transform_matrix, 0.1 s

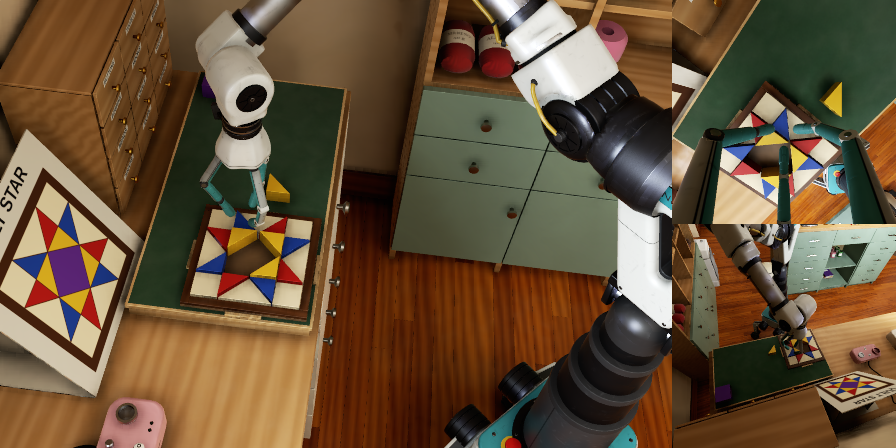R 384 -560 97, 0 0 -100, -81 59 0, 33, tips 0 -23 199, 19 11 199, -20 11 199. Base. Camera 855 157 1165, -43 -44 -79, -77 63 6
matrix: -0.590 -0.808 0.004 0.384 -0.808 0.590 -0.001 -0.560 -0.001 -0.004 -1.000 0.097; gripper: 0.033; thumb: 0.000 -0.023 0.199; index: 0.019 0.011 0.199; middle: -0.020 0.011 0.199
base: 0.000 0.000 0.000

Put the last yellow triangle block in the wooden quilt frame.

matrix: -0.789 -0.614 0.003 0.322 -0.614 0.789 -0.001 -0.587 -0.001 -0.002 -1.000 0.098; thumb: 0.000 -0.023 0.200; middle: -0.019 0.011 0.199
